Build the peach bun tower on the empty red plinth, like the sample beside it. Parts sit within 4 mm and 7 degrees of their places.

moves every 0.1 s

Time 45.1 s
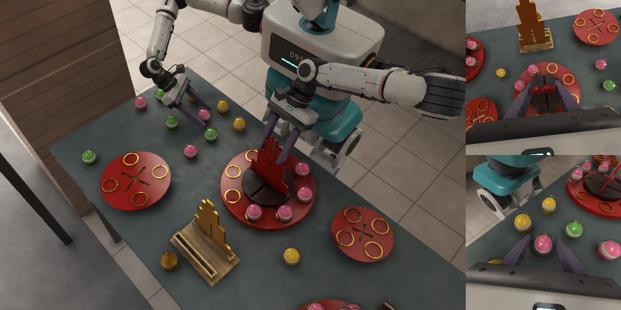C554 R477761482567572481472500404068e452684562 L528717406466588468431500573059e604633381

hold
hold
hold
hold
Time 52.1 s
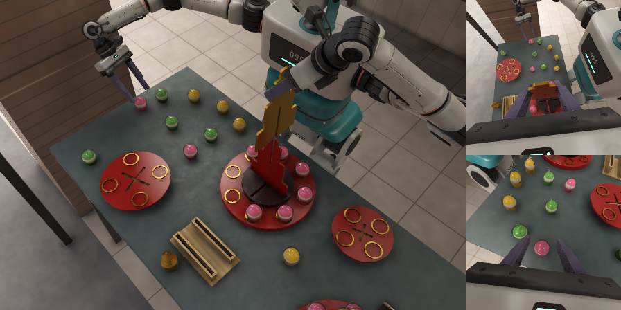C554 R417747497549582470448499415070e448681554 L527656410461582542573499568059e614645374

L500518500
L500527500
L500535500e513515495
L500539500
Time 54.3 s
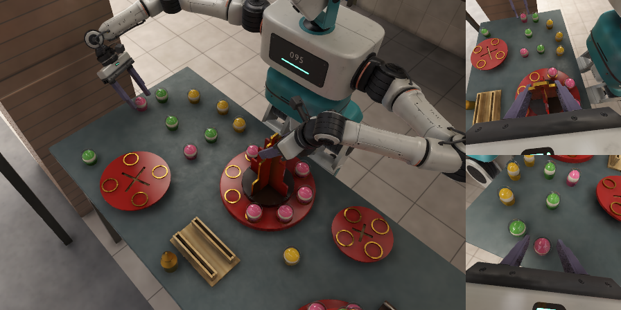C554 R417757497549582471448501415070e447683551 L527715410461582542573499568059e627668368

R499517500 L500509500
R500505500
hold
hold
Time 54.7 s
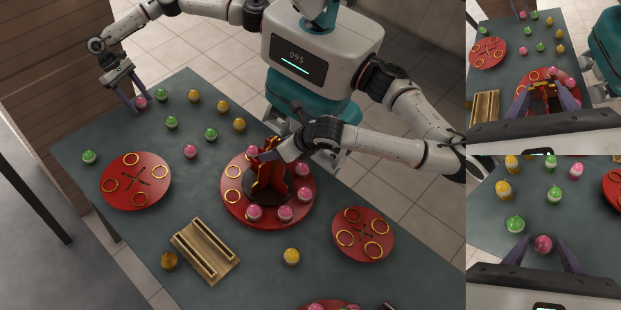C554 R416761497549582471448501415070e447684550 L527717410461582542573499568059e627669368

R499500500500500500476 L500500500500499500519
hold
hold
hold
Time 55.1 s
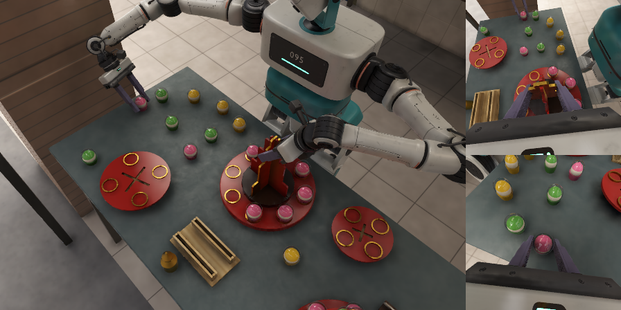C554 R416761497549582471448501415048e447684550 L527717410461582542573499569059e627669368

hold
hold
hold
hold
R504487497 L502492498500501500500
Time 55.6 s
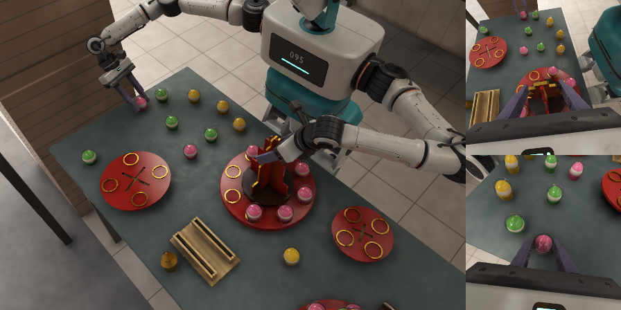C554 R416761497549582471448501415048e447684550 L527717410461582542572499569078e627669368

R510474492 L506486495500502500500
R523468479 L517496486499503500500
R536468468500499499500 L528509477499505500512
R543470462499499499500 L539518472500508500500
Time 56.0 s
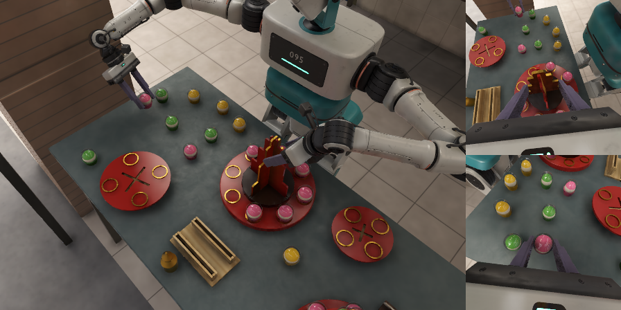C554 R426748488549582471448501414048e449681556 L535716404463582543576500565078e634671369

R545473460 L546522471499509499500
R547479460499500498500e500493498 L549524471499509499500
R549486459 L549525470499509499500
R550493457 L548525470499509498500
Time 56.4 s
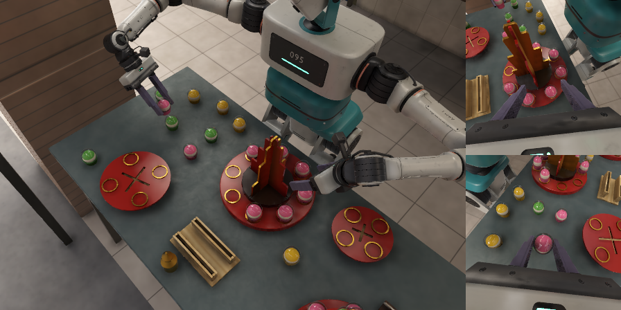C554 R447739470550581470449500414048e449678556 L556726390469583547584500554090e649678376

R550498457 L548525471498508498500
R550501457e492494476 L548525471498508499500
R550502457500500500500 L548525470499509499500
R549504456 L547526470499509499500
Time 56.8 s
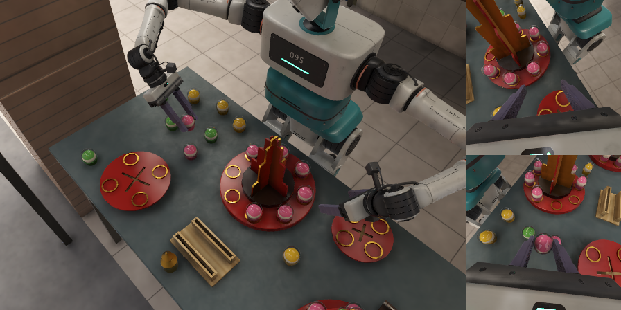C554 R466739454550581471449501414048e446676545 L574736379475584549590500544090e658681382

R549507456500501500500 L545525471498509499500
R548511456 L538521476498507499500
R547513456e498496448 L528516482499505499500
R546515457e502496445 L515509490499503499500
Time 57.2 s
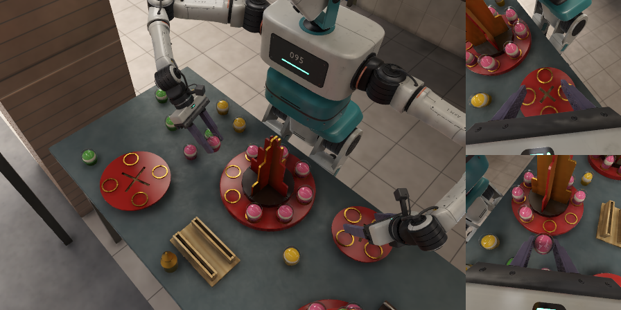C554 R490743432550582471448501414048e443674524 L594746367482584551594500533090e660682384

R542516460500501501500e505501448
R528519472e505506463
R514519485499500500500e503509481
R505513494e501507493
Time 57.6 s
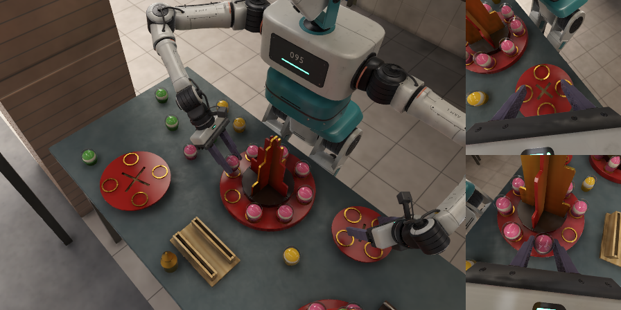C554 R503751419549582471448501414048e445676507 L595747366483585550595500532090e660682384

Re500502499
hold
hold
R499505500
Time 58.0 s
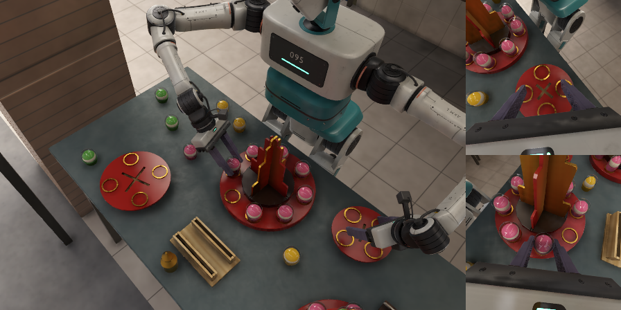C554 R504752419549582471448501414048e445677507 L595747366483585550595500532090e660682384

R499509500499501500500
R500510500
R500507500500500500516
R500504500
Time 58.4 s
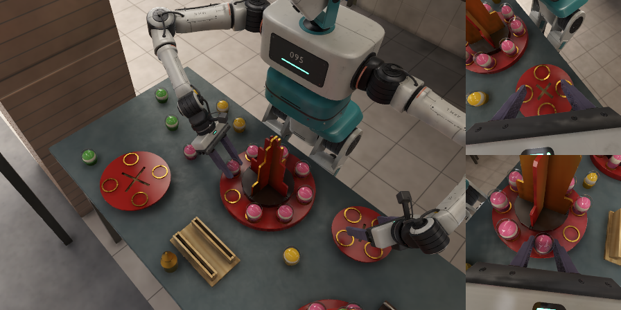C554 R503755419549582470448500415048e445679507 L595747366483585550595500532090e660682384

hold
hold
hold
hold
R500498500
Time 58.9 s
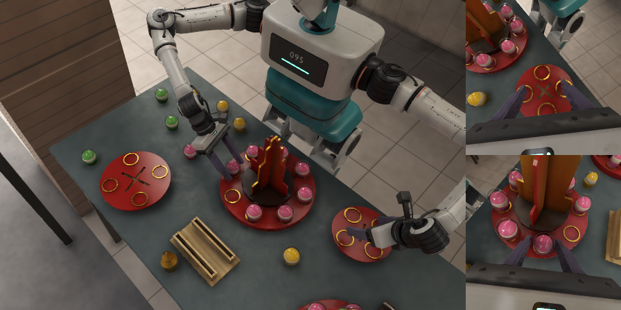C554 R503756419549582470448500415064e445679506 L595747366483585550595500532090e660682384

R498489501
R493481504500499501500
R481483511501496502500
R468488518502493504506
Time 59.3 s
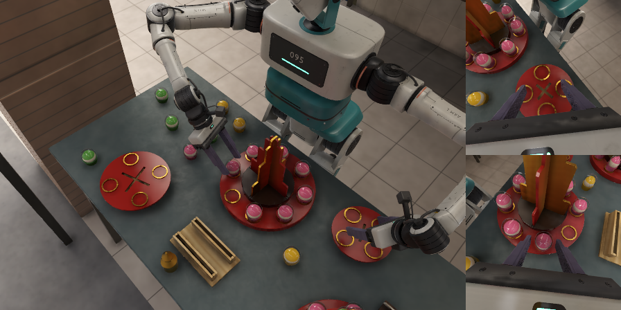C554 R499749421548583472450500413064e444676510 L595747366483585550595500532090e660682384

R458494524503492505500e497494521
R454497527503491505500e498494519
R453498528502490505500
R454499527502490505500
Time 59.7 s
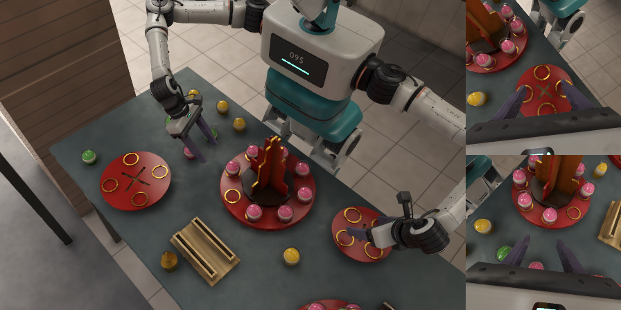C554 R480747433545587481462499407070e443675519 L595747366483585550595500532090e660682384

R461500522502492505500
R472500516502494504500
R485500508
R495500502501499501500
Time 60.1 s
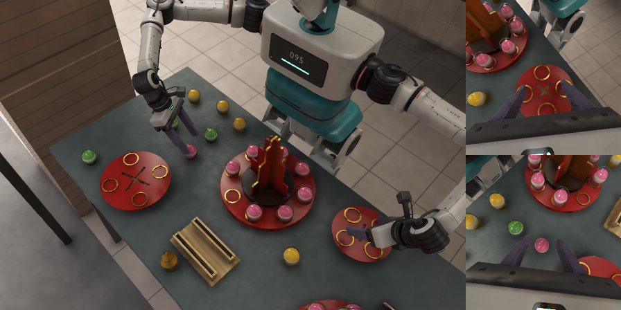C554 R467747440542590487471500404070e443675523 L595747366483585550595500532090e660682384

hold
hold
hold
R501514500
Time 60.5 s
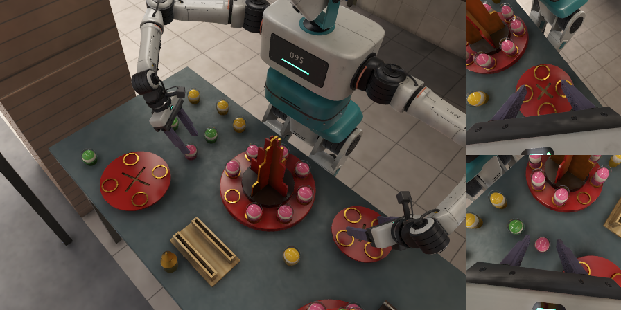C554 R467747441542590488471500404070e443675523 L595747366483585550595500532090e660682384

R501528499
R500532500
R500529500499500500500e500508497
R500517500e500503498
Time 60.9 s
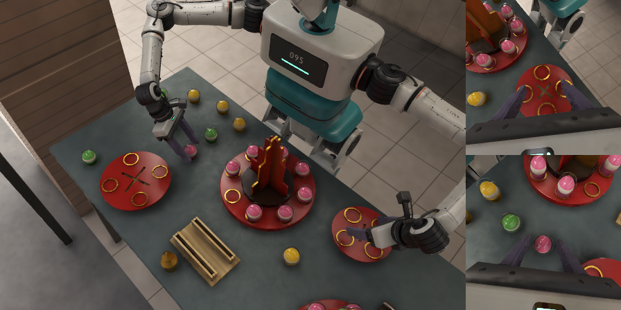C554 R467760440542590487472500404070e443679521 L595747366483585550595500532090e660682384

R500505500e500501500
R500500500e500500500
R500500500500500500476e500501500 Le500497500
hold
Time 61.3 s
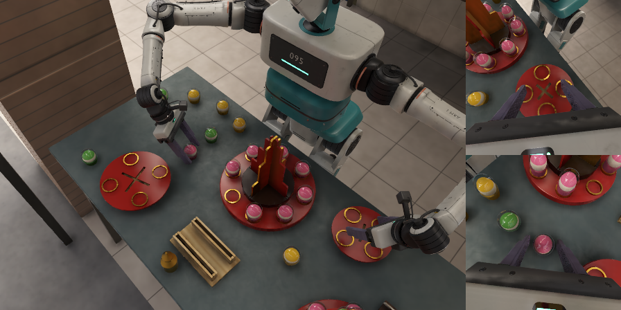C554 R467761440542590487472499404070e443680521 L595747366483585550595500532090e660682384

hold
hold
hold
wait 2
R500499500500500500497
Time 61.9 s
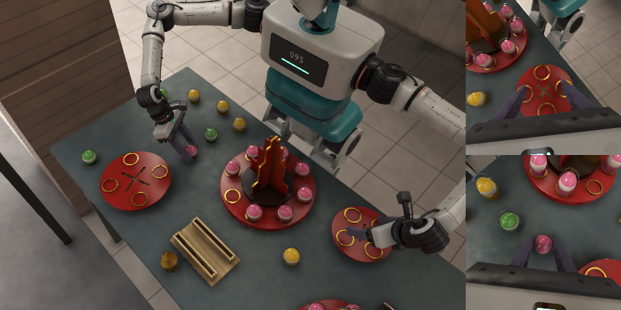C554 R467761440542590487472499404048e443680521 L595747366483585550595500532090e660682384

hold
R500500500
hold
R500498500
R503488497500499500500
R507478490500498500500
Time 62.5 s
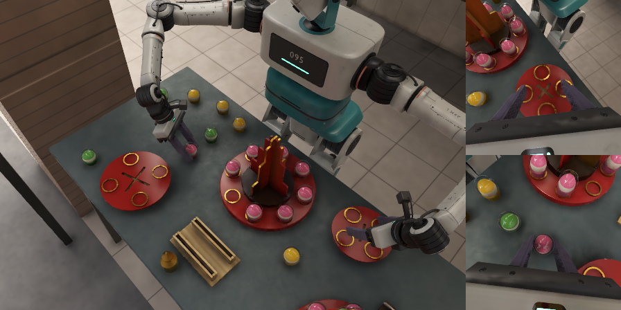C554 R467760440542590487472500404048e443679521 L595747366483585550595500532090e660682384

R518477475500496500500
R528481461500493500500
R533484454500491501500
R535485452500491500500e517493444
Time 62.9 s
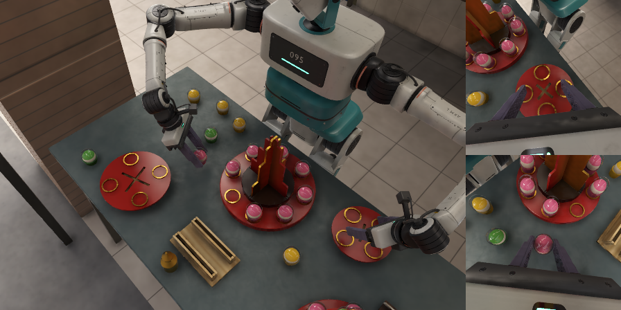C554 R478750425543590492482500402048e446676504 L595747366483585550595500532090e660682384

R536487451500492500500
R538490451500492500500
R541497456499493500500
R541505463499494500500
